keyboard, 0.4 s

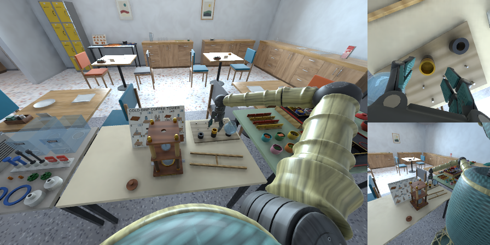R 247 659 711, -1 100 0, -78 -1 63, 72. Base. Head -27 41. Camera 773, 0 65 76, 100 0 0

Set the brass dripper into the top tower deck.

> d2 f29 s2
